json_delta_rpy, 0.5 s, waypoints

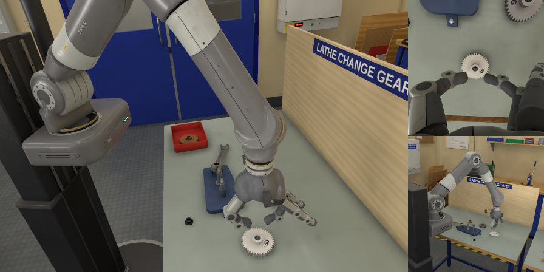R 573 -157 69, 0 0 -100, 97 25 0, 32, tips 0 -29 158, 30 123 159, 0 26 160, -30 125 157. Base. Camera 544 -642 619, -15 85 -51, 99 12 -9

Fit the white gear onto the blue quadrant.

{"arm": {"position": {"x": 2.7, "y": -5.3, "z": -45.9}, "thumb": {"thumb_x": 0.0, "thumb_y": -0.2, "thumb_z": -0.1}, "index": {"index_x": 0.0, "index_y": 2.5, "index_z": -2.4}, "middle": {"middle_x": 0.0, "middle_y": 0.1, "middle_z": -0.1}, "ring": {"ring_x": 0.0, "ring_y": -0.5, "ring_z": 0.1}}}
